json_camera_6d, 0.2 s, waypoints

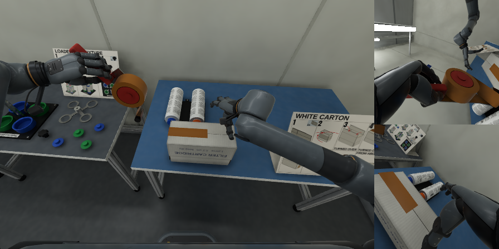R 141 -10 636, 0 60 80, -27 -77 58, 96, tips 17 -37 107, 32 130 106, 6 131 108, -20 131 104. L -262 -150 503, 53 -8 85, -78 35 52, 16, tips 16 -29 124, 25 -61 124, 6 -62 124, -14 -64 121. Base. Head 0 52. Camera 1517, 0 -62 -78
{"right": {"position": [0.141, -0.010, 0.636], "rotation": [-0.963, 0.213, -0.163, -0.269, -0.770, 0.579], "gripper": 0.096, "thumb": [0.017, -0.037, 0.107], "index": [0.032, 0.130, 0.106], "middle": [0.006, 0.131, 0.108], "ring": [-0.020, 0.131, 0.104]}, "left": {"position": [-0.262, -0.150, 0.503], "rotation": [0.336, 0.934, -0.117, -0.780, 0.346, 0.522], "gripper": 0.016, "thumb": [0.016, -0.029, 0.124], "index": [0.025, -0.061, 0.124], "middle": [0.006, -0.062, 0.124], "ring": [-0.014, -0.064, 0.121]}, "base": [0.000, 0.000, 0.000], "head": [0.001, 0.902]}

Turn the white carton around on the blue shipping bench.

{"right": {"position": [0.132, -0.008, 0.635], "rotation": [-0.865, 0.396, -0.307, -0.501, -0.693, 0.518], "gripper": 0.096, "thumb": [0.017, -0.037, 0.107], "index": [0.032, 0.130, 0.106], "middle": [0.006, 0.131, 0.108], "ring": [-0.021, 0.130, 0.104]}, "left": {"position": [-0.262, -0.150, 0.501], "rotation": [0.340, 0.933, -0.118, -0.776, 0.349, 0.526], "gripper": 0.001, "thumb": [0.020, -0.064, 0.109], "index": [0.023, -0.040, 0.115], "middle": [0.006, -0.050, 0.119], "ring": [-0.014, -0.059, 0.119]}, "base": [0.000, 0.000, 0.000], "head": [0.001, 0.904]}
